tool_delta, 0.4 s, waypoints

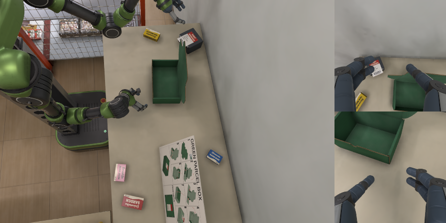R -48 1171 452, 54 81 22, 45 -6 -89, 66, tips 0 -42 145, 12 41 147, -12 41 147. L 146 897 801, 75 65 6, 8 0 -100, 66, tips 0 42 146, 12 -41 146, -12 -41 147. Base. Camera 2103, 8 95 32, 100 -8 0

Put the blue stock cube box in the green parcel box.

R500498499500500500499t500500499i500500500m500500500 L499497499500500500501t500501500i500499500m500499500 B507491482
